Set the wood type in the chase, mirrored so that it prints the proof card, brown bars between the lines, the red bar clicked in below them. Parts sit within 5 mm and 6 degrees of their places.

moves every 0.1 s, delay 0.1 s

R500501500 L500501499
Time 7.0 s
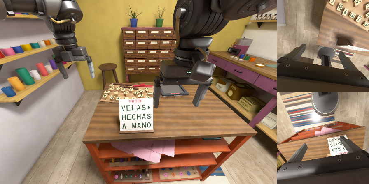C534 R526551310500600500400500494110e581470271 L430553361500600500600500506110e419491298 E496534

B500500498
B501500493
B503500486
B505500478
L502502501 B506500471
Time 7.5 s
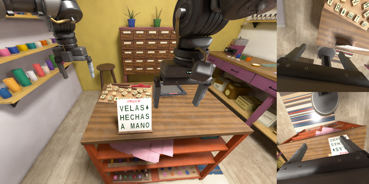C534 R526551311500600500400500494110e582470271 L430553361500600500600500506110e420491298 E496534

B507500464
B508500458
R501501499 L501501499 B510500452
L501501500 B511499446
B512499440
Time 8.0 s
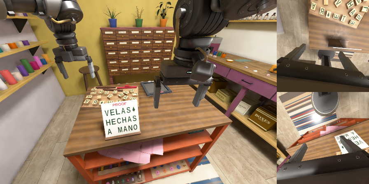C534 R526551310500600500400500494110e582470271 L431553362500600500600500506110e420491298 E496534

B513499436
R502501500 L502501500 B514499432
R501501499 B515499427
B516499422
B517498421
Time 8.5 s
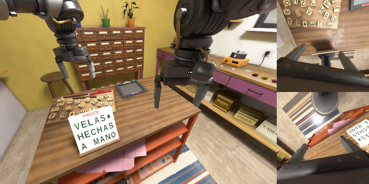C534 R526551310500600500400500494110e582470271 L431553362500600500600500505110e420491298 E496534

B517498417
B518498416
B518498416
B518498414
B517498413
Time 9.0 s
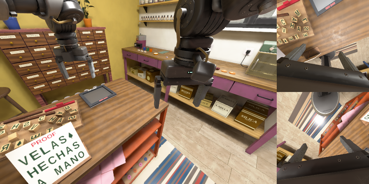C534 R526551310500600500400500494110e582470271 L431553362500600500600500505110e420491298 E496534

L501501499 B517498413
B518498414
B517498417
B517498419
B516498421
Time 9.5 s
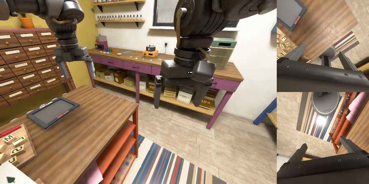C534 R526551310500600500400500494110e582470270 L431553362500600500600500506110e420491298 E496534

B515498424
B514498429
B514498432
L499501498 B513498437
B511498443
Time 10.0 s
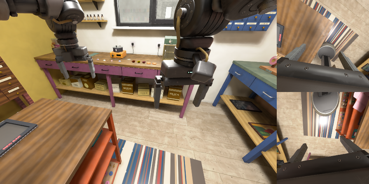C534 R526551310500600500400500494110e582470271 L431553362500600500600500505110e420491298 E496534

B510498449
B509498453
B508498459
B507498466
R499501500 L499501499 B505498473
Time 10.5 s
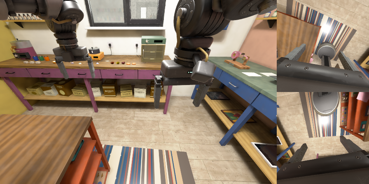C534 R526551310500600500400500494110e581470271 L431553361500600500600500506110e420491298 E496534

B504499481
L498501498 B502499486
L498501498
R499501499
hold
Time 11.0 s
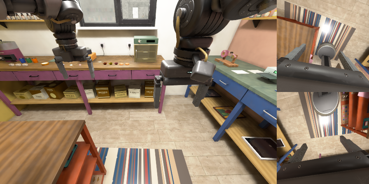C534 R526551310500600500400500494110e581470271 L430553361500600500600500506110e419491298 E496534

hold
hold
hold
hold
R500501500
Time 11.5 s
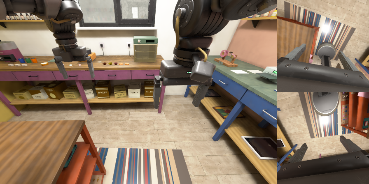C534 R526551310500600500400500494110e581470271 L430553361500600500600500506110e419491298 E496534

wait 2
B501500500
B506500500
B514500500
B522500501
B529500505
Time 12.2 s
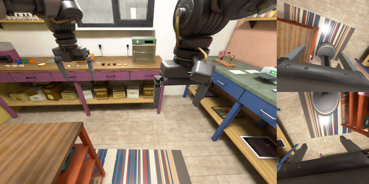C534 R526551311500600500400500494110e581470272 L430552361500600501600500506110e419491299 E496534

B536501507
B544501506
B550501504
B556501502
B560501502
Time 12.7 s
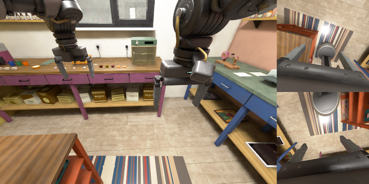C534 R526551310500600500400500494110e582470271 L430553361500600500600500506110e419491298 E496534

B565502501
B568502500
B571501497
B574501494
B574501495
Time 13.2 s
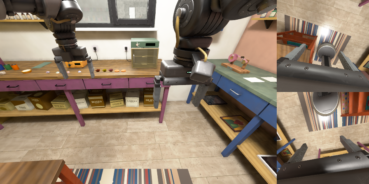C534 R526551310500600500400500494110e582470271 L430553361500600500600500505110e420491298 E496534

B574501495
B574501494
B573501494
B572501493
B568500493
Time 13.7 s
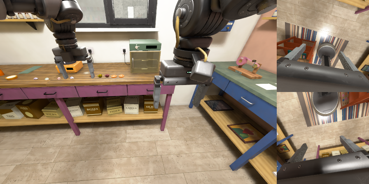C534 R526551310500600500400500494110e582470271 L430553361500600500600500506110e420491298 E496534

B563500493
B558500495
B554500497
B549500497
B541500497
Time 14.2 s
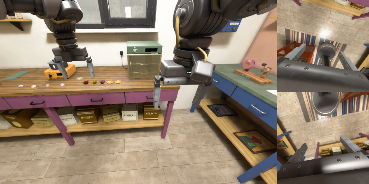C534 R526551310500600500400500494110e581470270 L430553361500600500600500506110e419491298 E496534

B535500497
B527500498
B519501499
B511501499
B505501500
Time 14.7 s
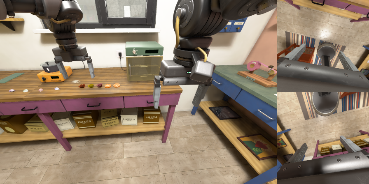C534 R526551310500600500400500494110e581470270 L430553361500600500600500506110e419491297 E496534

B503501505
B506501512
B511501520
B517501525
L498503502 B521501531
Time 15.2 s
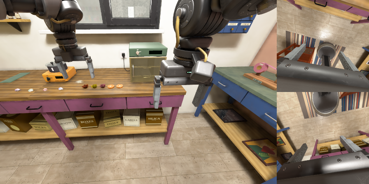C534 R526551311500600500400500494110e581470271 L430553361500600500600500506110e419491299 E496534

L498503501 B525501536
R499501500 B529501542
B533502547
B536502554
L497502500 B539502560
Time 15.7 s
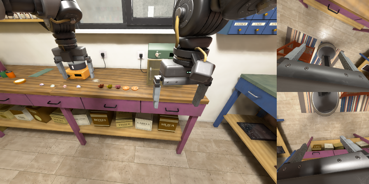C535 R524552310499600500400499495110e579470265 L429553360499600500600501505110e417490295 E496534

B543503564
R488498493 B546503570
B548504574
L485503489 B550504578
L497502493 B552505580
